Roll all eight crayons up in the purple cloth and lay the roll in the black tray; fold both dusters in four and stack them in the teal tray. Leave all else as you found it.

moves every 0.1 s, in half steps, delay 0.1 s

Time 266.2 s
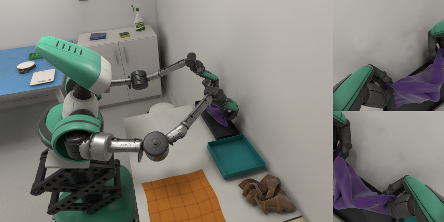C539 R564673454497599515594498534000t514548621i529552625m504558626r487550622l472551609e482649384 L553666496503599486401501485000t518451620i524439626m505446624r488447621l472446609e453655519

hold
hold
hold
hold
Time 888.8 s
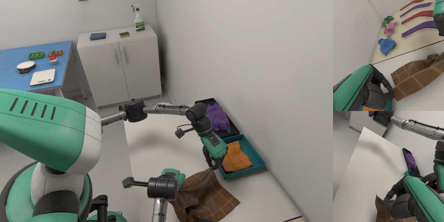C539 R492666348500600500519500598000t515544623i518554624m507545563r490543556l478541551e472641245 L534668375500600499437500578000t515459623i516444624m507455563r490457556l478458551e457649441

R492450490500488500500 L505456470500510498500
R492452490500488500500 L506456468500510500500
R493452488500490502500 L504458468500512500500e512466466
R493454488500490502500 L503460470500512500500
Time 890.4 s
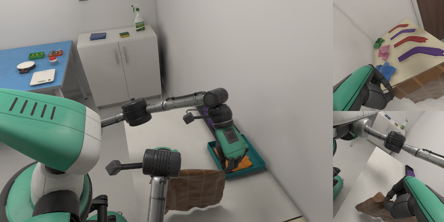C539 R487631339500600500495500600000t515544623i517554624m507545563r490543556l478541551e474630249 L537638351500600500460500592000t515459623i516444624m507455563r490457556l478458551e464626409

R500500502
hold
hold
hold
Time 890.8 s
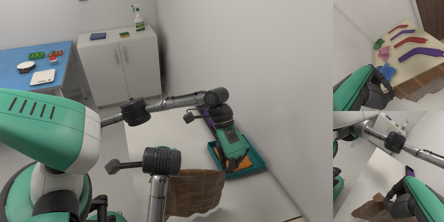C539 R487630339500600500494500600000t515544623i517554624m507545563r490543556l478541551e474630250 L537637351500600500460500592000t515459623i516444624m507455563r490457556l478458551e464625408

L498498500
hold
hold
hold
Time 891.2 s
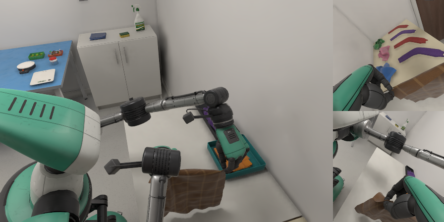C539 R487630339500600500494500600000t515544623i517554624m507545563r490543556l478541551e474630250 L537637351500600500460500592000t515459623i516444624m507455563r490457556l478458551e464625408

hold
hold
hold
hold
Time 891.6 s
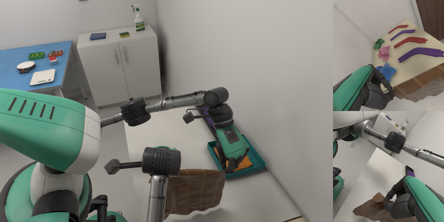C539 R487630339500600500494500600000t515544623i517554624m507545563r490543556l478541551e474630250 L537637351500600500460500592000t515459623i516444624m507455563r490457556l478458551e464625408

hold
hold
hold
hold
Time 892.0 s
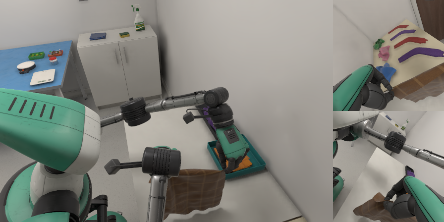C539 R487630339500600500494500600000t515544623i517554624m507545563r490543556l478541551e474630250 L537637351500600500460500592000t515459623i516444624m507455563r490457556l478458551e464625408

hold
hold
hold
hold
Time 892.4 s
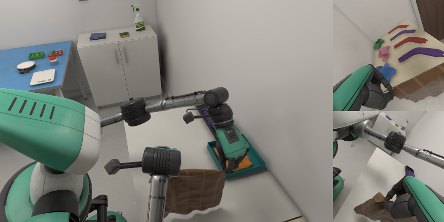C539 R487630339500600500494500600000t515544623i517554624m507545563r490543556l478541551e474630250 L537637351500600500460500592000t515459623i516444624m507455563r490457556l478458551e464625408

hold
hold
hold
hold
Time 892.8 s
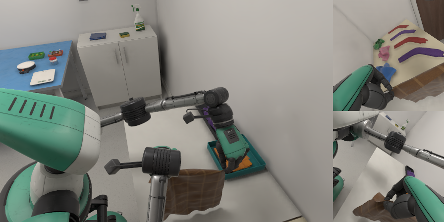C539 R487630339500600500494500600000t515544623i517554624m507545563r490543556l478541551e474630250 L537637351500600500460500592000t515459623i516444624m507455563r490457556l478458551e464625408

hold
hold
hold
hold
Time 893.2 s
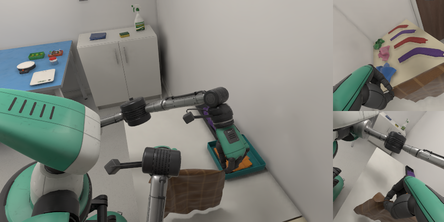C539 R487630339500600500494500600000t515544623i517554624m507545563r490543556l478541551e474630250 L537637351500600500460500592000t515459623i516444624m507455563r490457556l478458551e464625408

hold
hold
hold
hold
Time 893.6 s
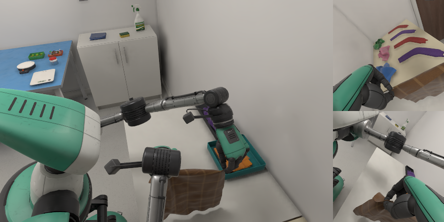C539 R487630339500600500494500600000t515544623i517554624m507545563r490543556l478541551e474630250 L537637351500600500460500592000t515459623i516444624m507455563r490457556l478458551e464625408

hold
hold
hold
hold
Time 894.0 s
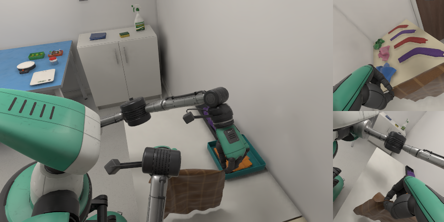C539 R487630339500600500494500600000t515544623i517554624m507545563r490543556l478541551e474630250 L537637351500600500460500592000t515459623i516444624m507455563r490457556l478458551e464625408

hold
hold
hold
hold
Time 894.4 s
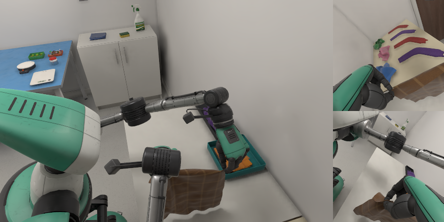C539 R487630339500600500494500600000t515544623i517554624m507545563r490543556l478541551e474630250 L537637351500600500460500592000t515459623i516444624m507455563r490457556l478458551e464625408

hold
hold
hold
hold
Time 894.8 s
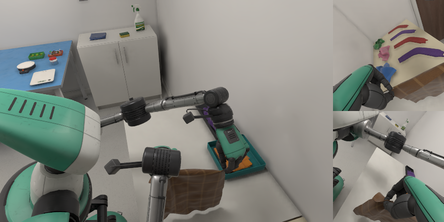C539 R487630339500600500494500600000t515544623i517554624m507545563r490543556l478541551e474630250 L537637351500600500460500592000t515459623i516444624m507455563r490457556l478458551e464625408

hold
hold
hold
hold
